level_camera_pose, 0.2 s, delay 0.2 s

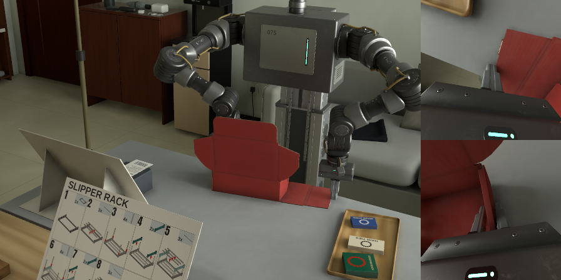R 37 896 1787, -14 89 -43, -95 0 31, 20. L 424 912 1679, 1 100 0, -95 1 32, 0. Base. Camera 1684, 0 39 92, 100 -1 0
R509724697486589457405500531020 L606728670501600500405501532000 B500500500

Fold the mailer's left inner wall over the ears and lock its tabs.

R509727695484586452405500532020 L604722670487599505406486532000
